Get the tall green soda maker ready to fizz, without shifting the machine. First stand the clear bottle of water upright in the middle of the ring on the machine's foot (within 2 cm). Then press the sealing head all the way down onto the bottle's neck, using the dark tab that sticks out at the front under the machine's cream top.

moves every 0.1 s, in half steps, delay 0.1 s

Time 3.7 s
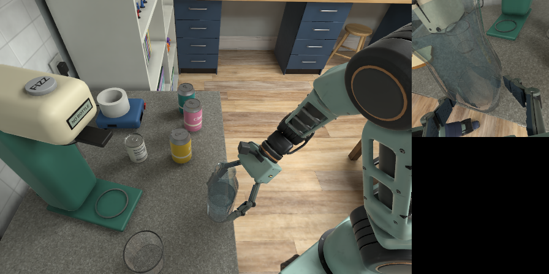C548 R515653328437571467454501589106e553532300

hold
hold
R502500501500500500462
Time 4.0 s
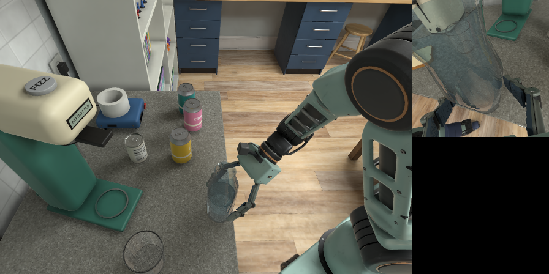C548 R515653328437571467454500589106e553532300

hold
R500500500
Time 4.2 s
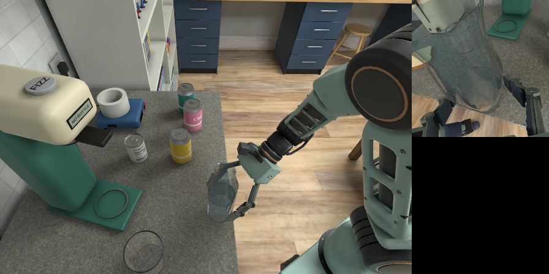C548 R515653328437571467454500589104e553532300

hold
hold
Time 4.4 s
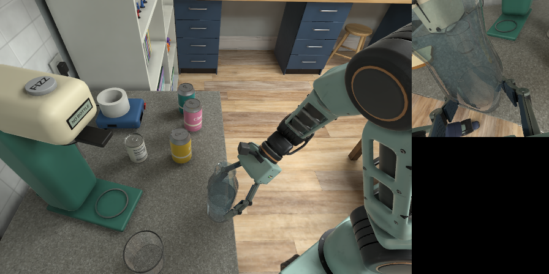C548 R515653328437571467454500589081e553532300

hold
hold
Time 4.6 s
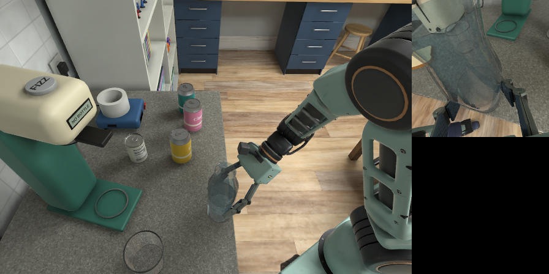C548 R515653328437571467454500589080e553532300

hold
R496488501
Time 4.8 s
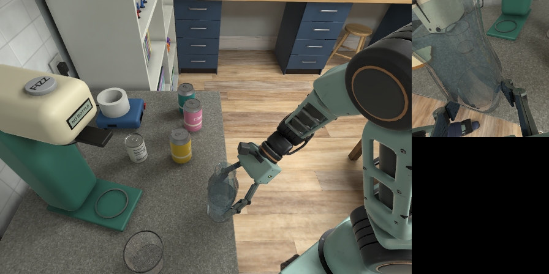C548 R515653328437571467454500589080e553532300

R489472501501500498500
R472456503500498494500
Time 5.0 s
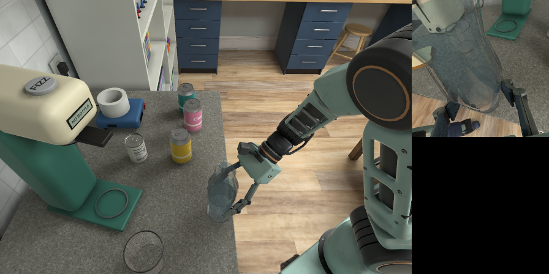C548 R515653328438571467454501589080e554532300

R454446505499494489500
R425458508497492484500e485502471
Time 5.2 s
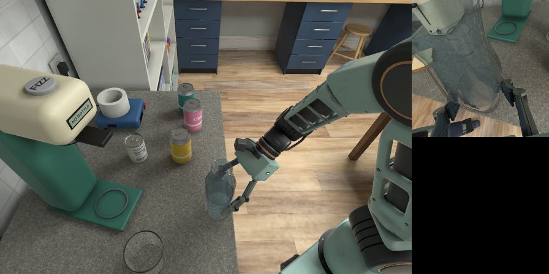C548 R512648328440573467454502589080e559529296

R404478509498490480500
R392494507497490478500
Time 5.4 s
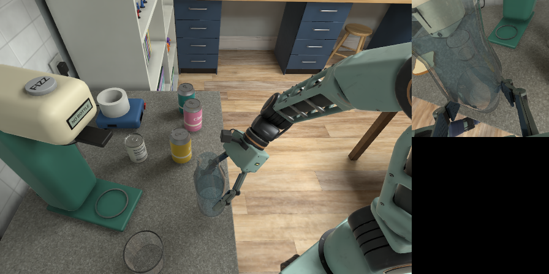C548 R505643329446576464451506587080e559529293

R391498509496492480500
R393498510498492480500
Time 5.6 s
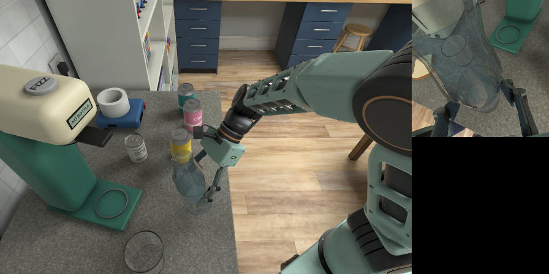C548 R493643330456581461448512584080e548533291

R394498508498490480500e411564499
R403498505498492482500
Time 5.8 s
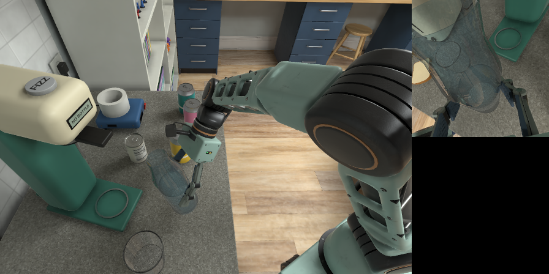C548 R481643331464584459446517582080e538539291

R420500506498494487500
R443498506498496493500
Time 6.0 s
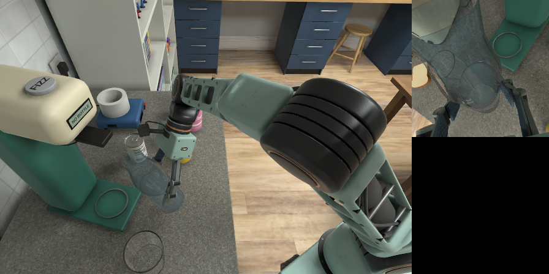C548 R470643331473586457445523580080e529547291

R465496505499498497500
R482494502500500500500
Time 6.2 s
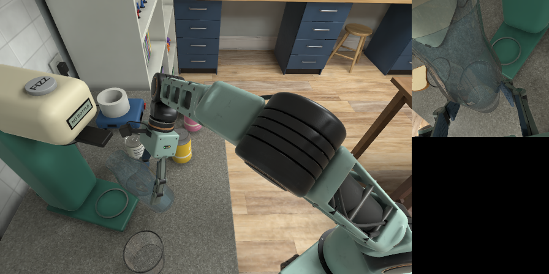C548 R464644332478587456444526579080e524552293

hold
hold
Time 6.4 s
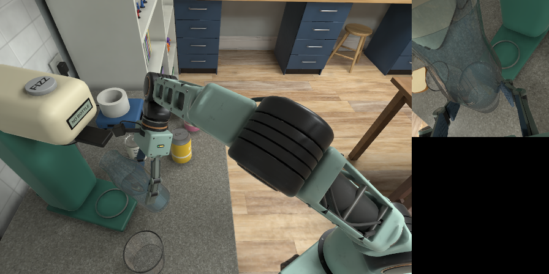C548 R461643332478587456444526579080e523553294

hold
R494498504501498498500
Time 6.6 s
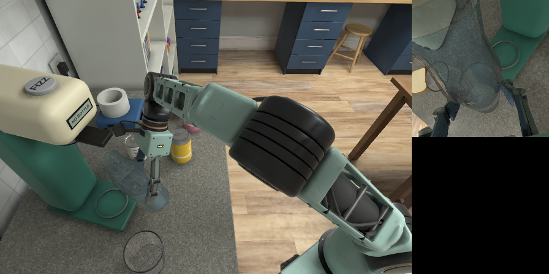C548 R461643332478587456444526579080e523553294

R483500507
R470500507501498498500
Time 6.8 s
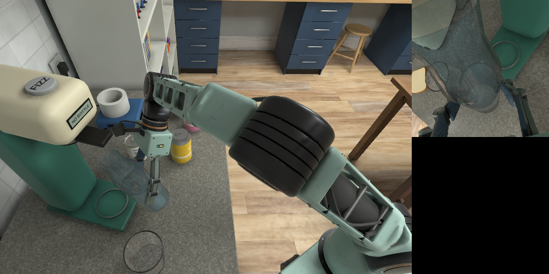C548 R461643332478587456444526579080e523553294

R461496501
R458494500499500504500
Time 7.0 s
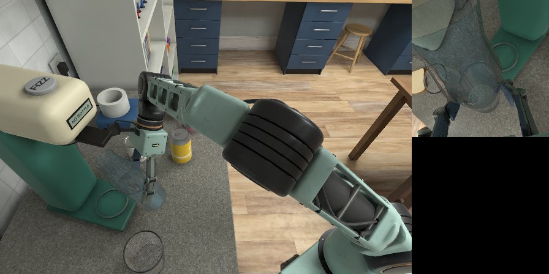C548 R458644333480587456443526578080e521556295

R458494500499500508500
R457492502501502515500
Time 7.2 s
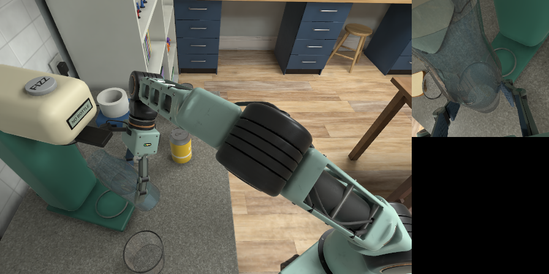C548 R453643333479587456443526578080e519558296

R455492501501502522500e498502499
R455496501501500528500
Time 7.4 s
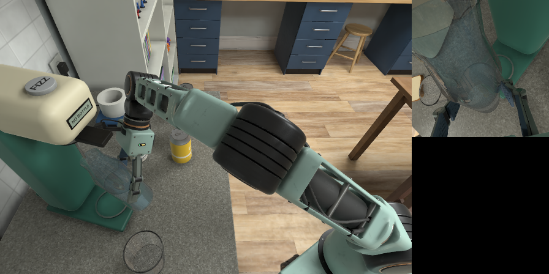C548 R448643333475586456442523578080e519559297

R455502501500500530500
R461504501500500530500
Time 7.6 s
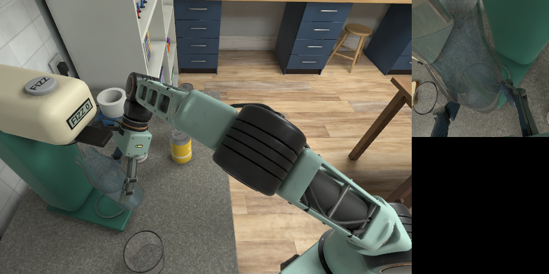C548 R443643333466583456440517578080e518559297

R464504500500500530500
R470506500500500525500
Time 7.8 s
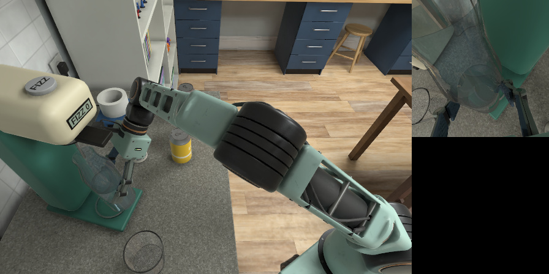C548 R438644333457579456438510578080e519558298

R478506501500500519500
R489502501501500511500
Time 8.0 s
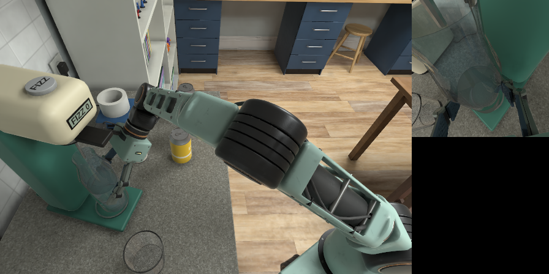C548 R435645333449574456438504578080e519558299

hold
hold
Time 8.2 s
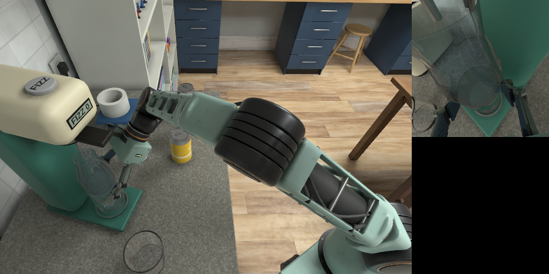C548 R433645333446571456438501578080e519558300

hold
R500504500
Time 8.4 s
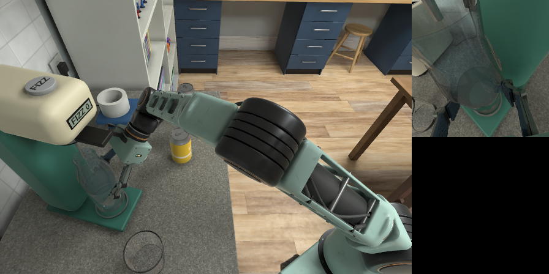C548 R433645333446572456438501578080e519558300

R500510500
R500514500
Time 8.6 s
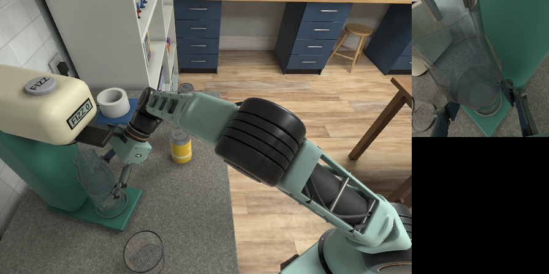C548 R433646333446572456438501578080e519559300

R502514501
R502512501
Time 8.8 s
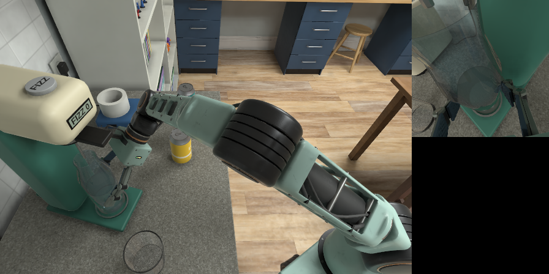C548 R433648333446572456438501578080e518559300

R502506501
R502506501
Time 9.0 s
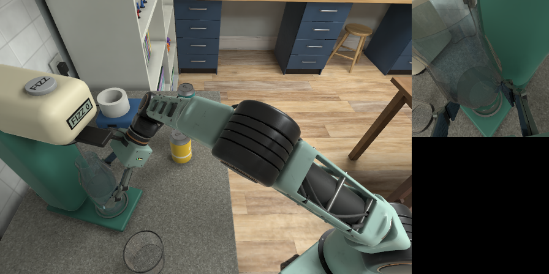C548 R433649333446571456438501578080e518560300

hold
hold
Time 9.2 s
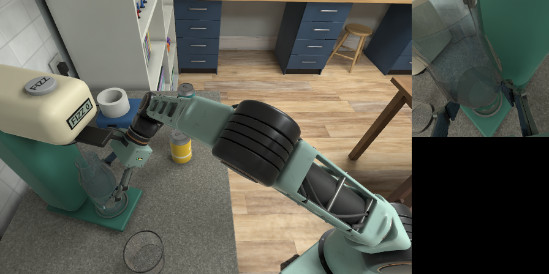C548 R433649333445571456438501578080e518560301

R500498500500500500500
hold
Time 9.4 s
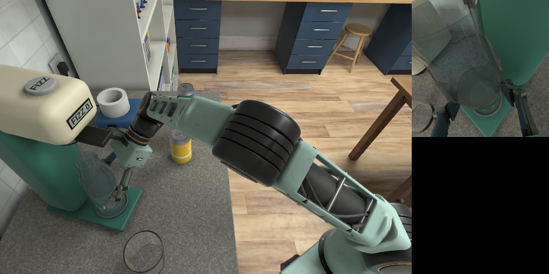C548 R433649333445571456438501578080e518560301

hold
hold
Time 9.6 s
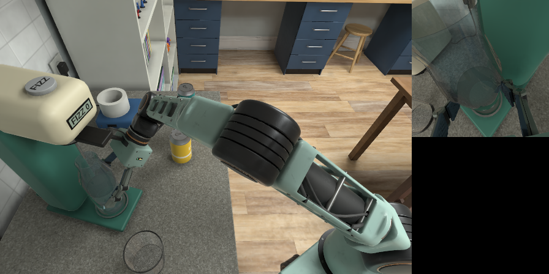C548 R433649333445571456438501578080e518560301

hold
hold
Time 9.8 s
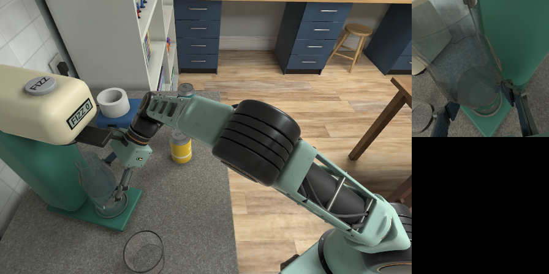C548 R433649333445571456438501578080e518560301

hold
hold
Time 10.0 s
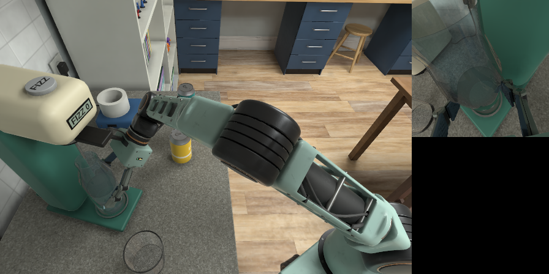C548 R433649333445571456438501578080e518560301

R500500500500500500519
hold
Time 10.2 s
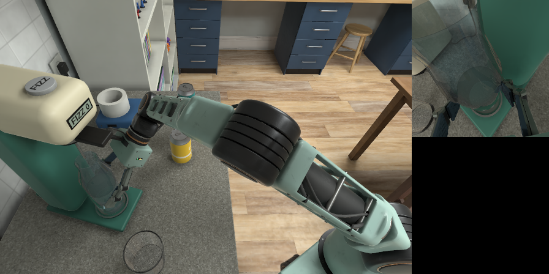C548 R433649333445571456438501578080e518560301

hold
hold
